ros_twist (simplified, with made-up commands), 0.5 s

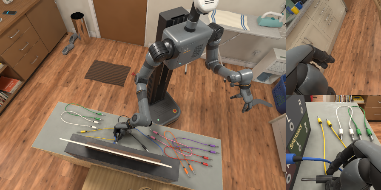R 289 -631 43, 36 -42 -83, -87 -48 -13, 1, tips 16 34 123, 25 58 125, 6 45 63, -14 43 56. L 524 188 165, 0 0 -100, -100 0 0, 96, tips 17 13 122, 29 -106 123, 6 -107 125, -18 -107 121. Base. Camera 608 -681 1076, -43 30 -85, 50 86 5

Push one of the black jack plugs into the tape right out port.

right_twist: {linear: {x: 0.027, y: -0.027, z: 0.000}, angular: {x: -0.01, y: -0.02, z: -0.03}}
right_gripper: {position: 0.000}
right_thumb: {thumb_x: 0.000, thumb_y: 0.000, thumb_z: 0.000}
right_index: {index_x: 0.000, index_y: 0.000, index_z: 0.000}
right_middle: {middle_x: 0.000, middle_y: 0.000, middle_z: 0.000}
right_ring: {ring_x: 0.000, ring_y: 0.000, ring_z: 0.000}
left_twist: {linear: {x: 0.000, y: 0.000, z: 0.000}, angular: {x: 0.00, y: 0.00, z: 0.00}}
left_gripper: {position: 0.096}
left_thumb: {thumb_x: 0.000, thumb_y: 0.000, thumb_z: 0.000}
left_index: {index_x: 0.000, index_y: 0.000, index_z: 0.000}
left_middle: {middle_x: 0.000, middle_y: 0.000, middle_z: 0.000}
left_ring: {ring_x: 0.000, ring_y: 0.000, ring_z: 0.000}
cmd_vel: {linear: {x: 0.000, y: 0.000}, angular: {z: 0.000}}
